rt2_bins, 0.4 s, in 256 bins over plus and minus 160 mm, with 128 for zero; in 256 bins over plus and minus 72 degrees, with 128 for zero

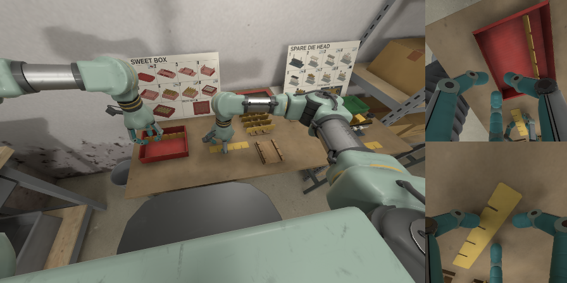R 468 -118 854, 0 0 -100, 100 1 0, 50, tips 0 -33 134, 28 16 134, -29 17 134. L 461 159 979, 0 0 -100, 98 18 0, 27, tips 0 21 147, 19 -10 146, -18 -10 147. Base. Head -10 53. Camera 99 -12 1396, 59 -10 -80, -17 -99 0

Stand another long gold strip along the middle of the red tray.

0 126 128 118 128 128 127 165 128 128 128 128 128 128 128 128 128 128 128 128 128 128 128 207 128 128 128 128 128 128 128 128 128 128 128 128 128 128
